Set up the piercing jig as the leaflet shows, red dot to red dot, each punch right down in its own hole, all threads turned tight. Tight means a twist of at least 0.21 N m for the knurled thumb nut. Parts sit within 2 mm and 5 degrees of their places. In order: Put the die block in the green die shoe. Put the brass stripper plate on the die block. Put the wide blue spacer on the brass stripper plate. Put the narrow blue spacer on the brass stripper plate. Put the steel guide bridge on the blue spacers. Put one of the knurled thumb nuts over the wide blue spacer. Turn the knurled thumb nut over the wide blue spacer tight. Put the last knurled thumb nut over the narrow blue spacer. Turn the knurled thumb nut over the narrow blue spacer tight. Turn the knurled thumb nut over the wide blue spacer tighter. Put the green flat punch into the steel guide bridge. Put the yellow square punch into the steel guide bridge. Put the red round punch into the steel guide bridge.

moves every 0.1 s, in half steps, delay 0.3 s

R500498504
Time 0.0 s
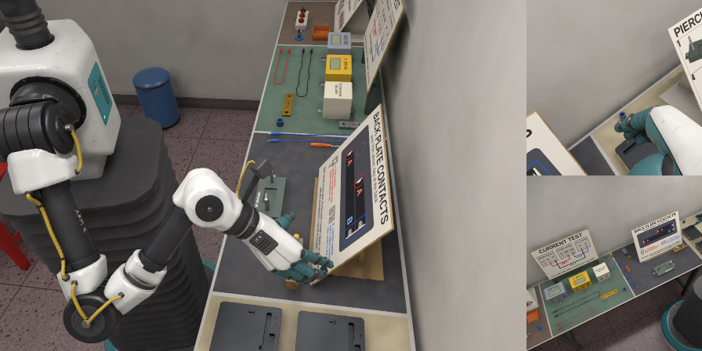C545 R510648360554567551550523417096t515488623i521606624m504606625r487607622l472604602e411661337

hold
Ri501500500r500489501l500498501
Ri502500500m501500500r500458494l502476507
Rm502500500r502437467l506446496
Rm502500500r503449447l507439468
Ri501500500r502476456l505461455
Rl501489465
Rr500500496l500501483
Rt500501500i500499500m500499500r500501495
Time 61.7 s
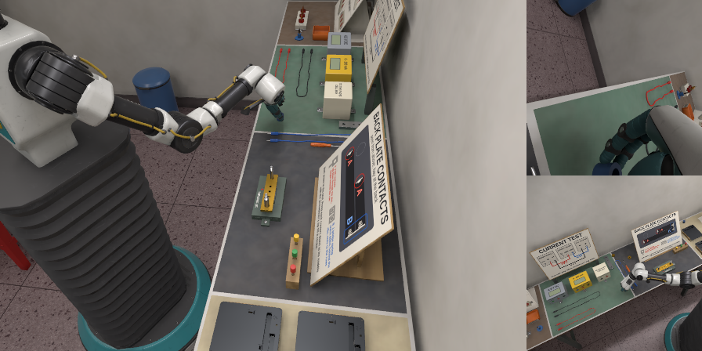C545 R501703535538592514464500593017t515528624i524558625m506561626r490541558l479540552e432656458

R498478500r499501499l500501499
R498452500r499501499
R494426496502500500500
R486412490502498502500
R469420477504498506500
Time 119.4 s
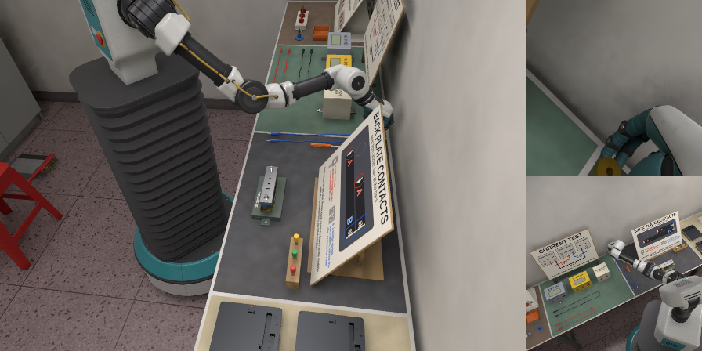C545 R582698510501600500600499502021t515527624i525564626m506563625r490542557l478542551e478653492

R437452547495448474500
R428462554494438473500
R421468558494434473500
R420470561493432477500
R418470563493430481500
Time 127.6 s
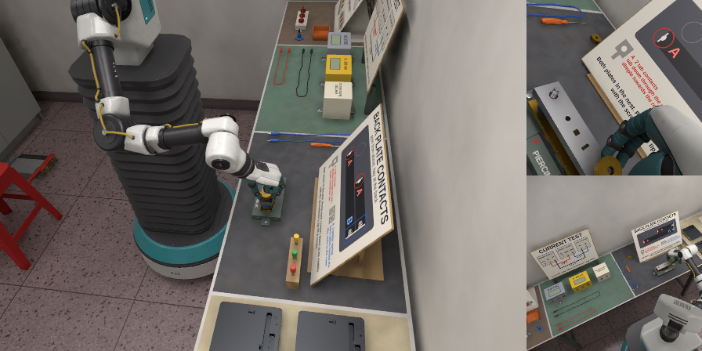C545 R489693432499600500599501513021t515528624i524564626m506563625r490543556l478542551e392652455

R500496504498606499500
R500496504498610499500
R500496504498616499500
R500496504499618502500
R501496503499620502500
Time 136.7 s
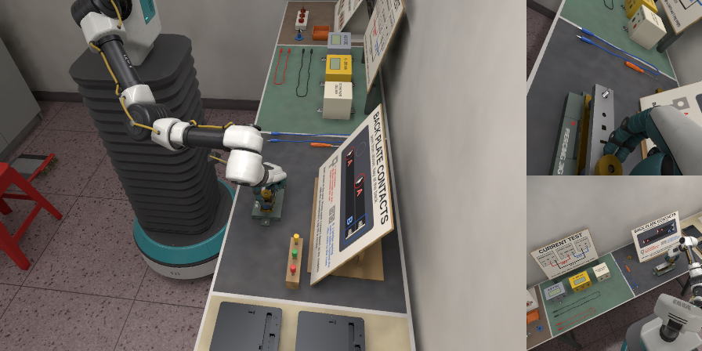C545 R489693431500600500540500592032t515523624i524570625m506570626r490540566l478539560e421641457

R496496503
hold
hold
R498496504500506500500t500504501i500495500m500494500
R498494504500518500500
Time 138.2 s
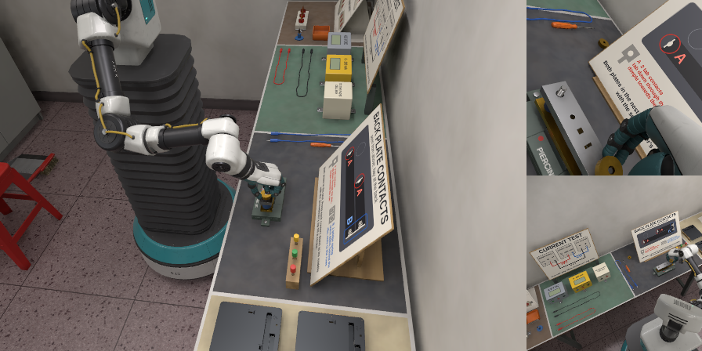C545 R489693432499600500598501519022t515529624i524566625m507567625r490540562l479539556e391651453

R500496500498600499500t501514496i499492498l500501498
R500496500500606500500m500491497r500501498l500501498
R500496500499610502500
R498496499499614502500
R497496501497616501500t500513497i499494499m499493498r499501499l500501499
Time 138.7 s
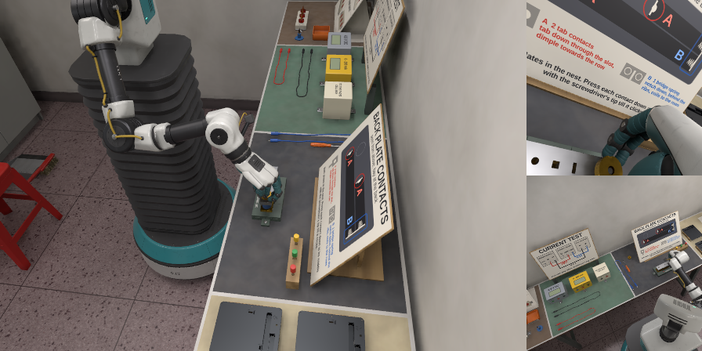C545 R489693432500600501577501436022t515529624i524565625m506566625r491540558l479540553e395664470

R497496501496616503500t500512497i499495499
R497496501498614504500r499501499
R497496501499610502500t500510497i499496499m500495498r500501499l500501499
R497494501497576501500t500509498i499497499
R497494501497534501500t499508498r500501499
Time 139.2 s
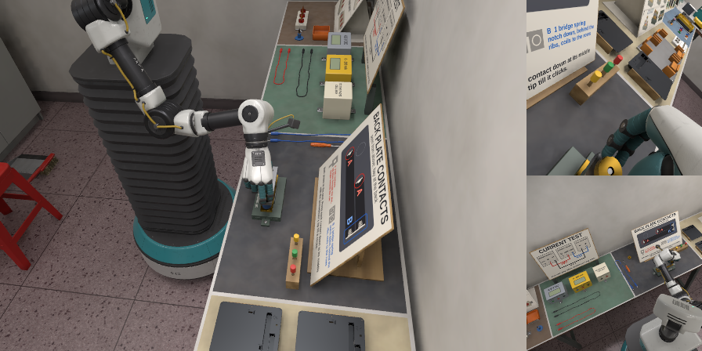C545 R489693432500600501483501402022t515528624i524564625m506565625r490542557l478541551e421663487

Rt500508498i499498499m500496498
hold
R496496503500498500500m500497499
R496496503500486500500t500503500i500499500m500499500
R496496503500470500500t500499500i500501500m500501500
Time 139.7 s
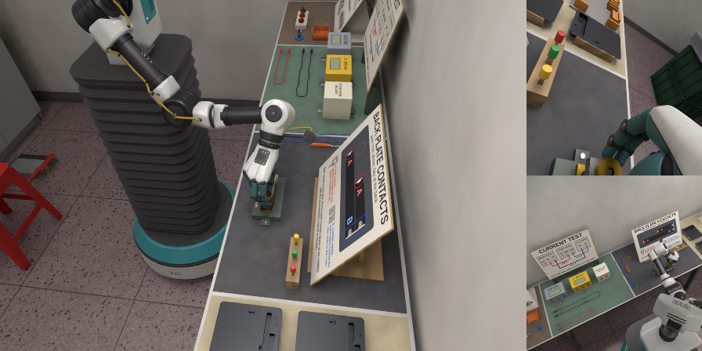C545 R489693432500600500451500413023t515527624i524565625m506565625r490543556l478542550e429657488

R497496501500440500500t499497500i500502500m500503500
R497496501501408498500t499497500i500503500
R497496501501390498500
R499496502499386497500m500502500r500500501
R501496503499384497500i500501500r500499502l500499501
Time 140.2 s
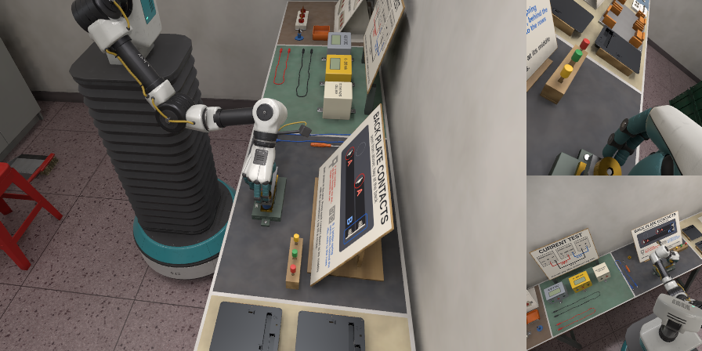C545 R489693432499600501489501401028t515524624i524567625m506568625r490543556l478542550e419663487

R501496503501384498500i500501500r500498506l501498505
R500494504501388498500i500501500r500499504l501497505
R502494505501390498500i500501500l501498506
R502494505501396498500r500498503
R500492504502400496500r500498503l500500503
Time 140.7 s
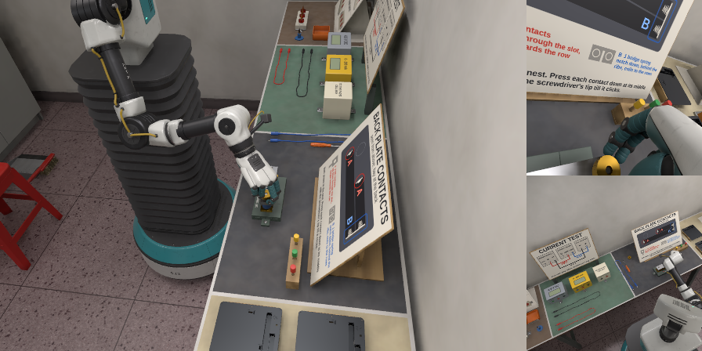C545 R488693431499600500584501445031t515524624i524569625m506570625r490541561l479539555e395664470

R500494504502404496500r500499503
R500492504502406496500r500500502l500500502
R503494504501408498500
R503494504501408498500r500501502
R503494504501406498500
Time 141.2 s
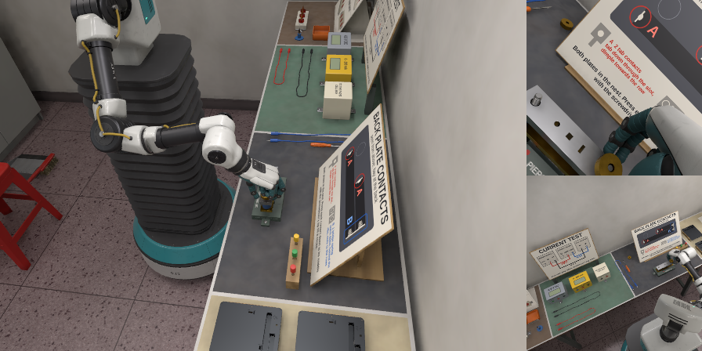C545 R488693431499600500598501521032t515524624i524570625m506570625r490539564l478539559e392651453

R501494503501410498500
R500494504501418498500
R500494504503424499500
R498494504502438501500
R499494506500466500500
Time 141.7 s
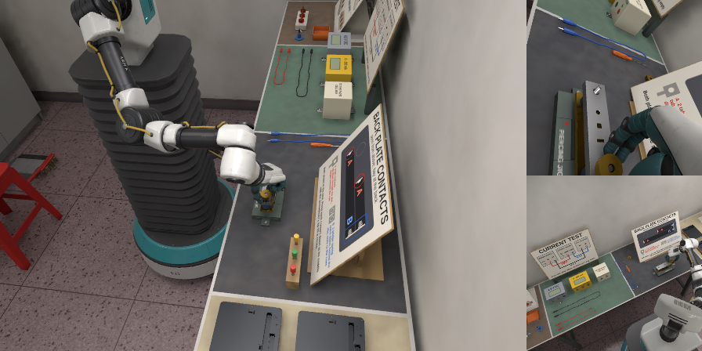C545 R489693431500600500552500585032t515524624i524570625m506570625r490540566l478539560e415644455

hold
hold
hold
hold
R498494504500506500500t500505500i500496500m500495500
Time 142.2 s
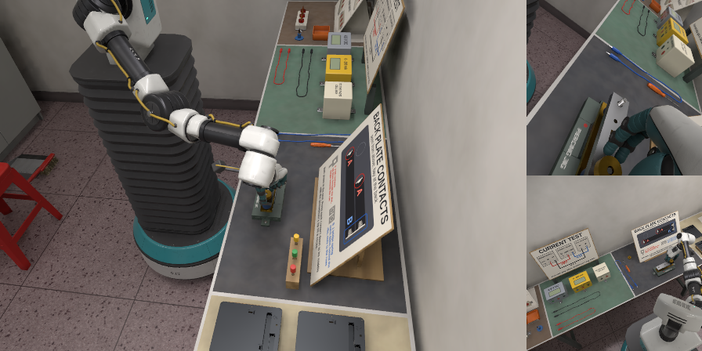C545 R489693432500600501527499596032t515524624i524570625m506570625r490540566l478539560e427638459

R498494504498516499500
R497496501498542499500i500496500
R497498501498566499500t501503499i499500500m500500499l500500499
R495496502500580500500t501509498i499497499m500497498r500500498l501501498
R496496503500586500500t502514496i499494498m500493497r500500497l501500497
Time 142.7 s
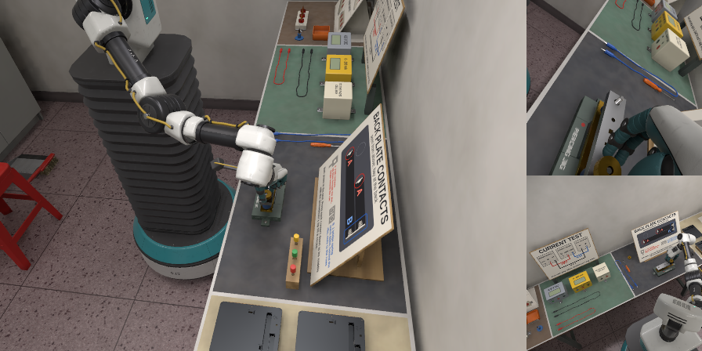C545 R489693431500600500541500591025t514527625i524567625m506566626r490540566l478539560e420642457

R499496502500590500500t502514496i499492498m499491497l501501497
R501496503499592497500t502514496r500500497
R501496503499594497500t501515496i499491498m499490497r500500497l501500498
R501496503499592497500m500491497r500500497l500500498
R501496503500594500500t500514496i499492498r500500497l500500498
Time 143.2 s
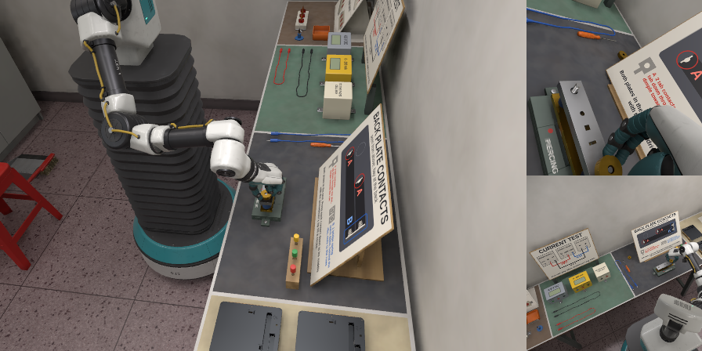C545 R489693431499600500593501537022t516530624i524566625m506566625r490540563l479540556e395650453

R501496503500594500500t500512496i499494498m500493497r500500497l500500498
R500496500498600499500t501511497i499495499m500494498l500501498
R500496500497606501500t501509498i499496499r500501497l500501498
R500496500499612502500m500495498l500501498
R500496500499616502500i499496499
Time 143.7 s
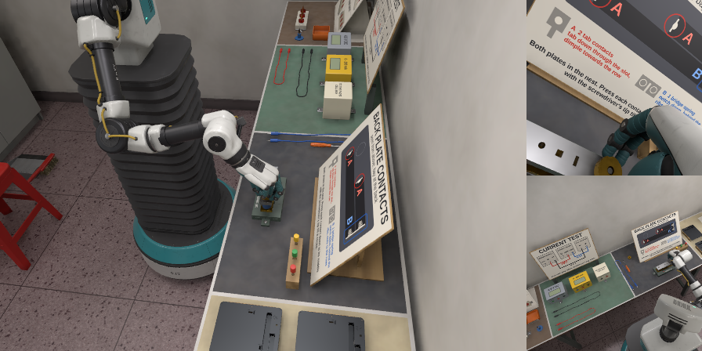C545 R489693432500600501589500454022t515529624i524565625m506566625r490540559l479540553e392661465

R499496502499616502500r499501499l500501499
R499496502498616504500i499497499m500496499
R497496501498616504500t501509498r499502499
R497496501499614502500i499498499
R497496501499582502500
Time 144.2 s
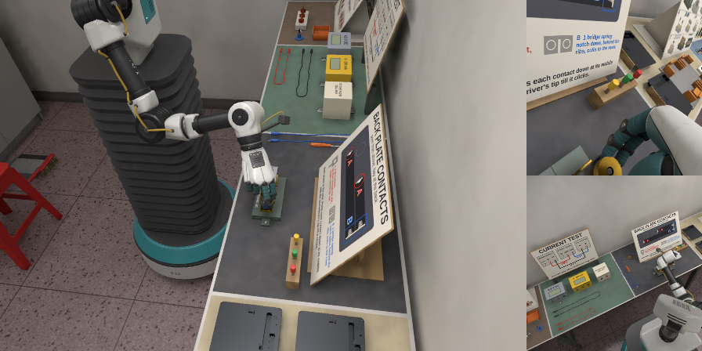C545 R489693432501600501506501400023t515528624i524565625m506565625r490542556l478542551e414665485

R497494501499538502500
Rt502510498
hold
R497496501501500503500
R497496501501490503500t501505499i500499500m500498499
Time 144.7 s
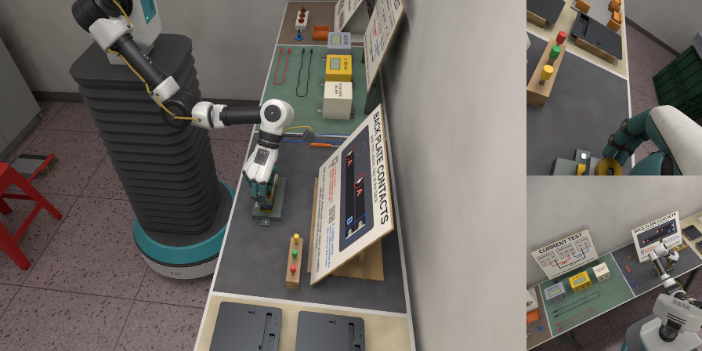C545 R489693432501600500451500413023t514527624i523565625m506565625r490543556l478542551e429658488

R497496501500472500500t500499500i500501500m500501500
R497496501500442500500t500497500i500503500m500503500
R497498501502412501500t499497500i500504500m500504500
R496498503502394501500i500501500
R496498503500386500500
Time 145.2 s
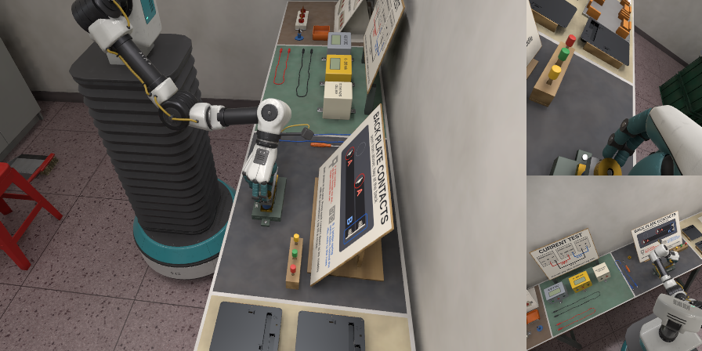C545 R489693431500600500478500402028t515524625i523567625m506567625r490543556l478542551e424661488

R498498504500386500500i500499500
R500498504500388500500t501500500i500501500r500499502l500499501
R500496504500386500500
R500496504503388499500r500498506l501498505
R498496504503394499500i500501501r500499504l501499503
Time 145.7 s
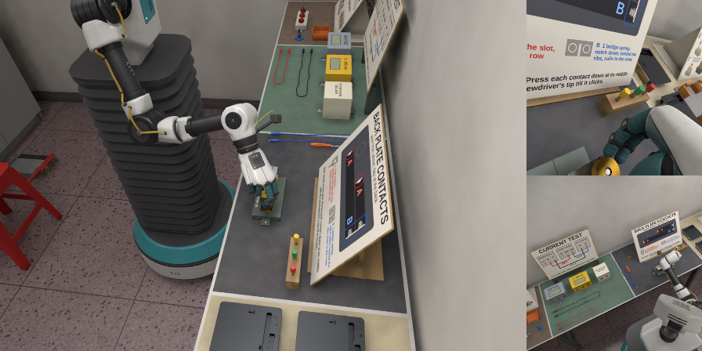C545 R489693431500600500563500422030t514523625i523568625m506570625r490543556l478542551e400666475

R499498502503402499500i500501501l500499503
R499498502503406499500r500500502l501498503
R501494503503408499500
R501494503503410499500r500500502l501499502
R500496500503408499500r500500502l500500501
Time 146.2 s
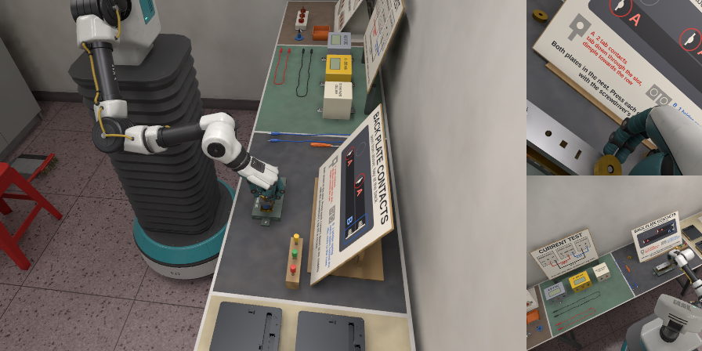C545 R489693431499600500600501504031t515523625i523570626m506570625r490541562l478539556e390653455

R500496500501408498500r500500502l500501501
R500494504501410498500r500500502
R500494504502416501500l500501501
R500494504502422501500
R497494505500436500500
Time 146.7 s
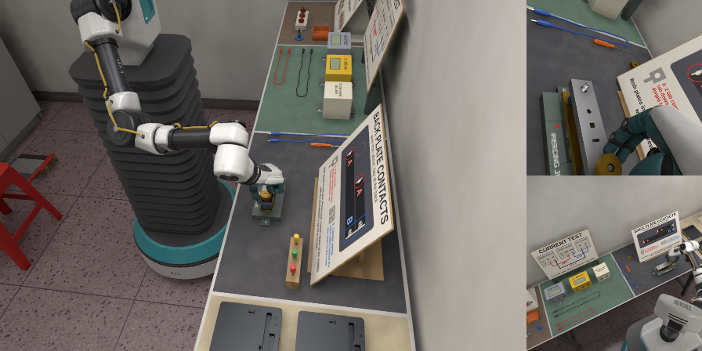C545 R489693431500600500566500575031t515523625i523570626m506570625r490541565l479539558e409646454

R497494505500464500500
hold
R496496503499498502500
hold
hold
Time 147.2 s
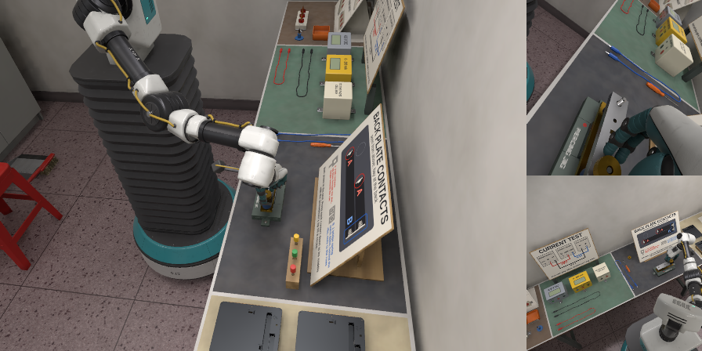C545 R489693431500600501527499596031t515523625i523570626m506570625r490541565l478539559e427638458

R496496503500506500500t501502500i500499500
R496496503498516499500t501510498i500494499m500496499
R496496503498542499500t500505500i500495500m500496500
R496496503498568499500t501509498i500495499m500496499
R496496503500580500500t502517495i499491497m500493497r500500497l501500497
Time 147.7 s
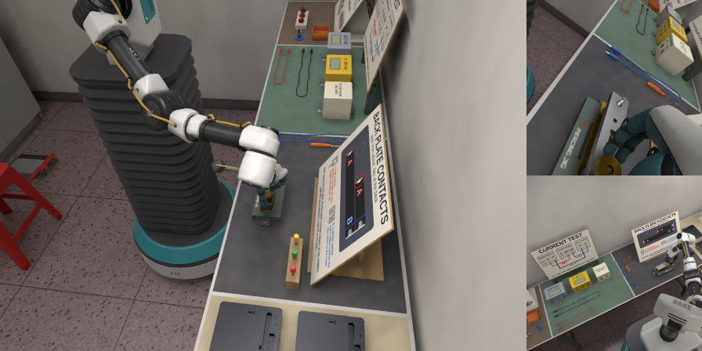C545 R489693431500600500531500595028t515526624i523568626m506569625r490541565l478539559e425639458

R496496503500586500500t503521493i498489496m500491496
R498496504500590500500t503517495i498491497m500492497r500500497
R500496504499592497500i498490497m500491497r500500497l501501498
R501494503499592497500l501501498
R501494503499594497500t503516496i499491498m499492498r500500497l500501498
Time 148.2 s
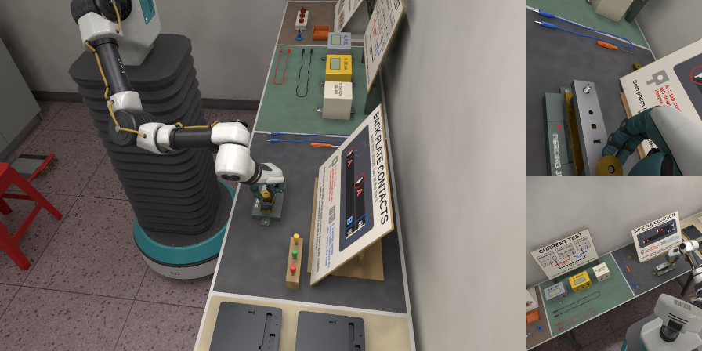C545 R489693431498600500585501552022t514530624i524566625m506567624r490541563l479539556e399649453

R501496503498596499500t503515496i499492498r500501497l500500498
R501496503498596499500t502514496m500493498l500500498
R499496502498600499500t502512496i499493498m500495498r500501497l500501498
R500496500497604501500t502509498i499495499m500496499l500501498
R500496500499610502500t502508498r500501498
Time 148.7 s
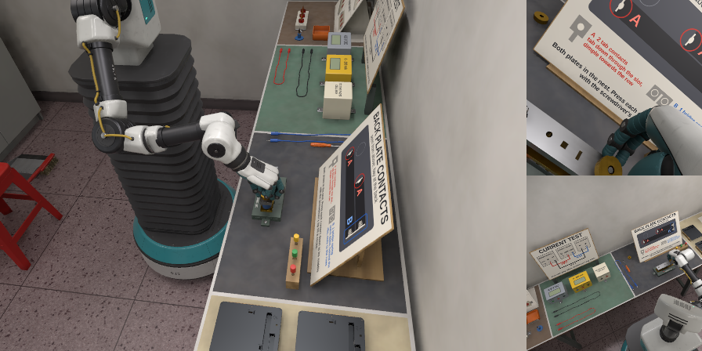C545 R489693432500600501595501470022t515529624i524566625m506566625r490541559l479540553e390659461

R500496500499614502500l500501499
R500496500496616503500r500501499
R499496502498616504500i499496499m500497499
R499496502498614504500t501509498m500498499
R499496502498614504500t501508498
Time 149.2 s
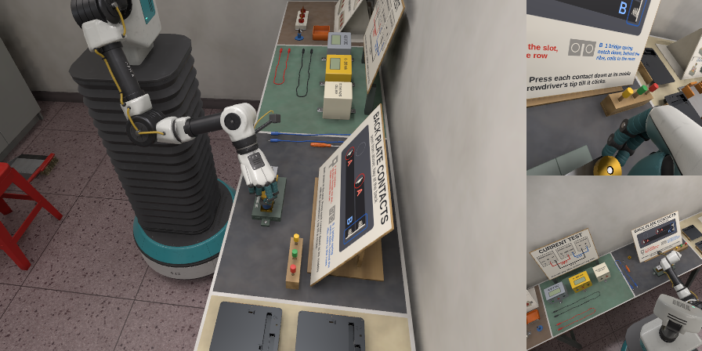C545 R489693432501600501527501404023t516528624i524565625m506566625r490542556l478542551e409666483

R499494502498584504500i499497499
R497494501499538502500t502509498
hold
Rt502511498i499496499m500496499
Rt502510498m500497499
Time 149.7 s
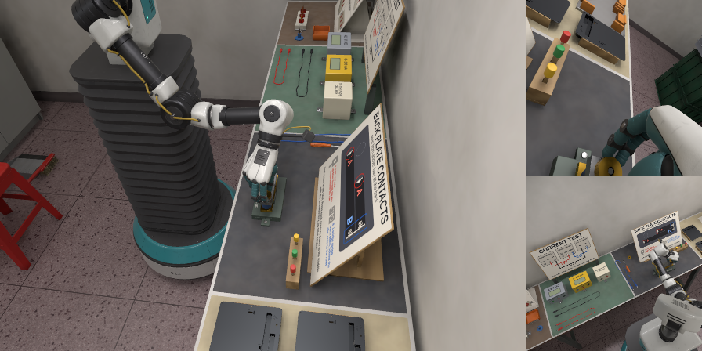C545 R489693432500600501451501413023t515528624i523565625m506566625r490543556l478542551e429657488

R497496501499488502500t501505499i500498500m500499500
R497496501497472501500t500499500i500501500m500501500
R497496501500442500500t499497500i500503500m500503500
R497496501500412500500t499497500i500504500m500504500
R496498503500392500500i500503500m500502500
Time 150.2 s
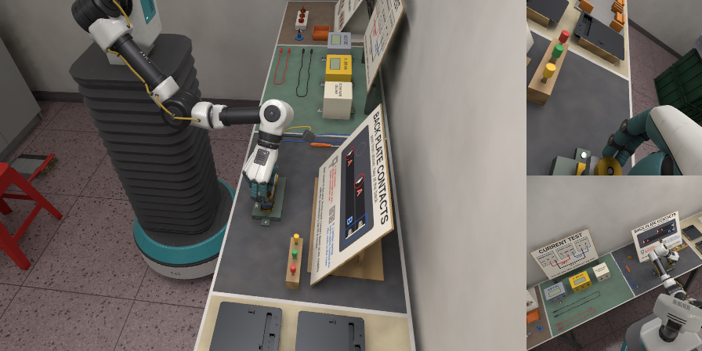C545 R489693432500600500459500409024t516527625i524566625m506566625r490543556l478542551e427659488

R496496503500386500500m500501500
R499496502500386500500r500500503l500499503
R501496503500386500500m500501500r500499504
R500496504501388498500r500498507l501498506
R500496504501390498500i500501500l500499503
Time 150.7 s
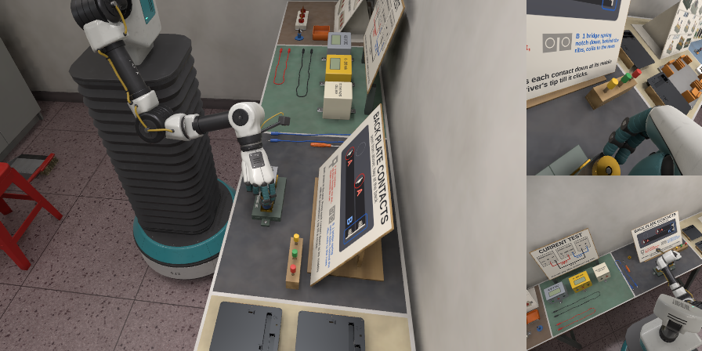C545 R488693431499600500546500411030t515524625i523569625m506569625r490543556l478542551e404667479

R500496504501396498500r500500503l500500503
R501494503501400498500r500500502l500500502
R499494502501404498500r500500502
R502494501501408498500
R502496501503410499500r500500502l501500501
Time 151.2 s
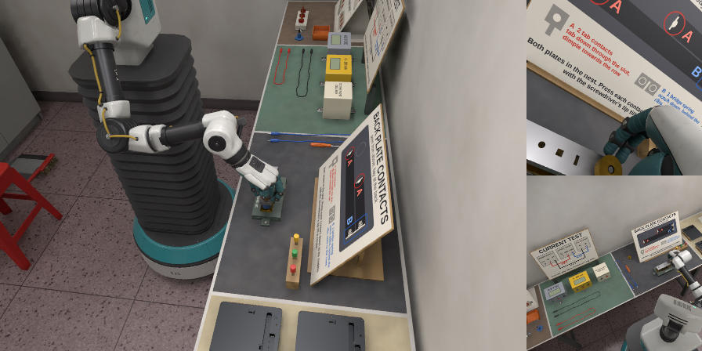C545 R488693432499600500599501487031t515524625i523570625m506570625r490541563l478540557e389656458

R502494501503408499500r500499501
R499494502501406498500
R499494502501408498500l500499501
R500496504500416500500
R500496504500422500500
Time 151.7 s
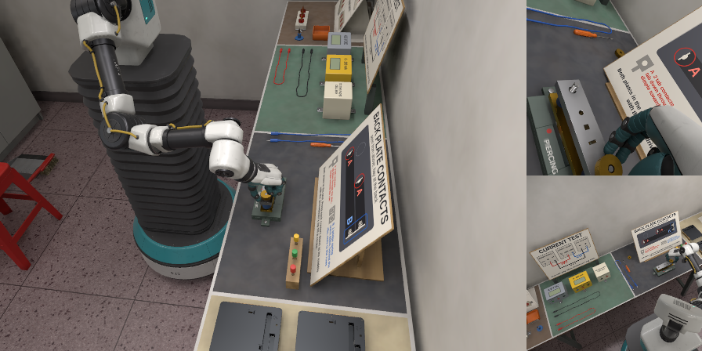C545 R489693431500600500577500564031t515524625i523570625m506570625r490540566l479540559e403648453

R500494504502436501500
R497492505502464501500
R495494504499488502500
hold
hold
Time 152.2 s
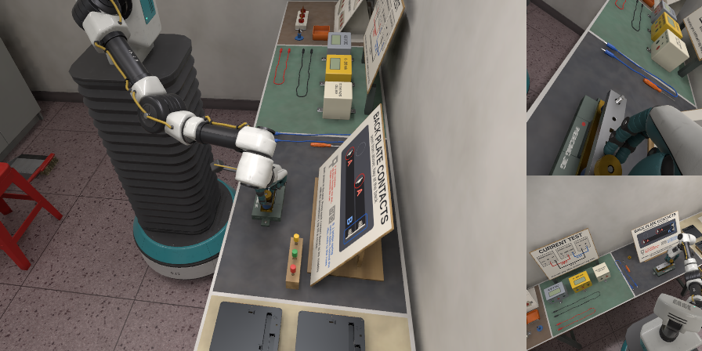C545 R489693432500600501527499596032t515524625i523570625m506570625r490540566l479539560e427638458

R498496504498506499500t500505500i500495500m500496500
R500496504498516499500
R499498502498542499500i500495500m500496500
R497496501500568500500t500506498i500499499m500499499l500500499
R495496502500582500500t501511497i499496499m500497499r500500497l501500497
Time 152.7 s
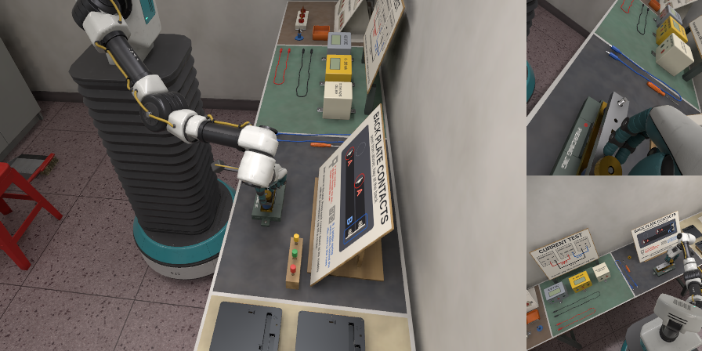C545 R489693432500600500531500595026t515526625i523567625m506567625r490540566l479539560e424640458

R496496503500588500500t502513496i499495498m500495498
R498496504500590500500t502513496i499493498m500492497r500500497l501501497
R500496504499590497500t502514496i499492498m500491497r500500497l501500497
R501496503499590497500t502515496i499491498m500490497r500500497l500500498
R501496503499588497500t503516495r500500497l500500498
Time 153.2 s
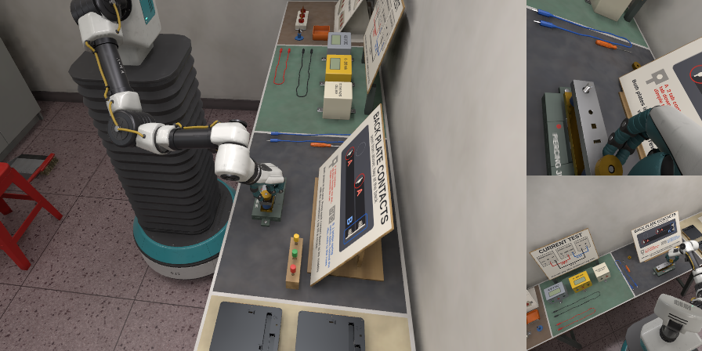C545 R489693431499600500585501552022t515530624i524567625m506567625r490540563l479539557e399649453

R501496503498592499500m500491497r500500497l500500498
R501496503498596499500t502514496i498493498m500493497l500501498
R501496503500600500500t502512497i498494499m500494498r500501498l500501498
R500496500499606502500t502511497
R500496500499612502500i499494498r499501499l500501499
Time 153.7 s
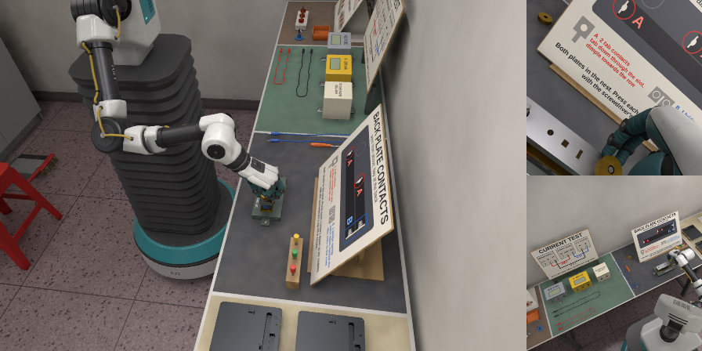C545 R489693432500600501596500472022t515529624i524566625m506566625r491540559l479540553e390658461

R500496500497614501500t501510497i499495498m500495498r499501499
R500496500496616503500t500509498l500501499
R500496500498614504500i499496499m500497499r500501499
R499496502499616502500t500512497m500496498r500502499
R497496501499614502500t501514496
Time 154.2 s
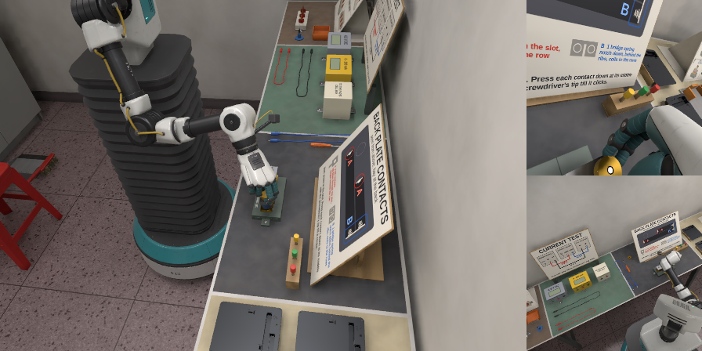C545 R489693432501600501530501404023t516528624i523565625m506566625r490541557l478541551e408667482

R497494501498586504500i500495499m500495498
R497494501498542504500t502514497
hold
hold
R497494501502496501500t503512497i499496499
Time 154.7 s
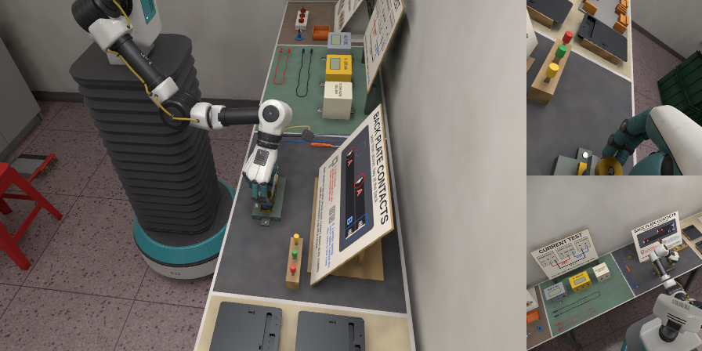C545 R489693432500600500452500413022t514528624i524565625m506566624r490543556l478542551e429658488

R497494501500484500500t501506499i499498500m500498500
R497496501500466500500t499500500i500500499m500501500
R497496501500434500500t499498500i500502500m500503500
R497496501499404502500t499497500i500504500m500504500
R495498502499390502500m500502500
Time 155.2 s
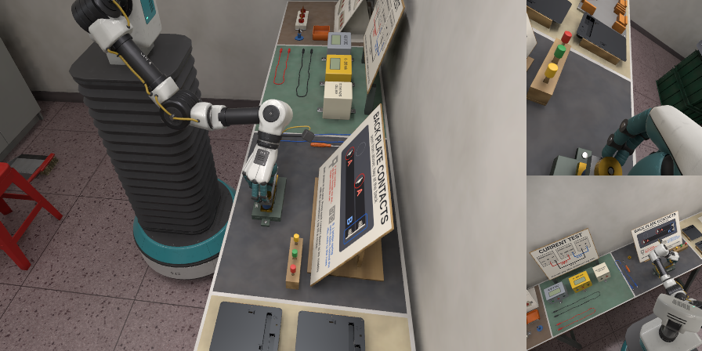C545 R489693432501600500461500408024t515527625i524565625m507566625r490543556l478542551e426660488

R497496501500386500500i500502500
R499496502500386500500t500499500r500499502l500499501
R500496504500384500500r500498504l501498503
R500496504501388498500r500499504
R498496504501390498500i500501500r500499504l500499504
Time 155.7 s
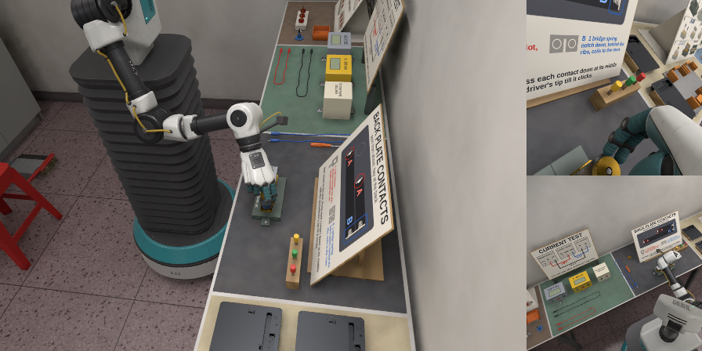C545 R489693431500600500551500414030t514524625i524569625m507569625r490542556l478541551e403666478

R498496504501396498500m500501500r500499504l500499503
R499496502503402499500r500499505l500499503
R501496503503406499500t501500500l501499502
R502494501501406498500l501500502
R500496500501408498500r500500501
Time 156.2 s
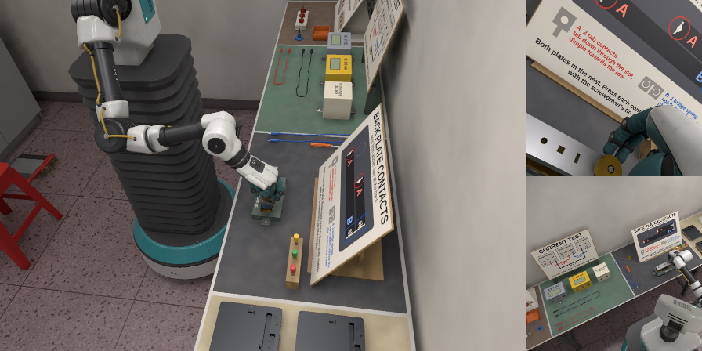C545 R488693432499600500600501491031t514524625i524570625m507570625r490540563l478539556e389655457

R500494500501408498500l500500501
R501494503503406499500l500500501
R500494504503412499500
R500496504500418500500l500501501
R498496504500424500500
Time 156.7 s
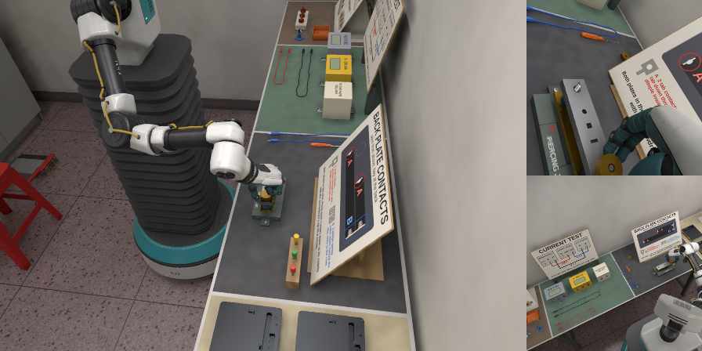C545 R489693431500600500573500568031t515524625i524570625m507570625r490540566l479538559e405647453

R499494506500442500500
hold
R495494502499494502500
R495494502
Rt500502499
